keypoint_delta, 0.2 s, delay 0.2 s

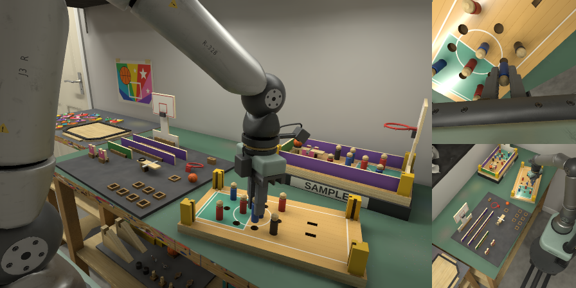R 84 296 466, 0 100 0, 37 0 -93, 15. Base. Camera 1221, 0 33 94, 100 -1 0

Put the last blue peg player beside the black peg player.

R499517500505501487494501514
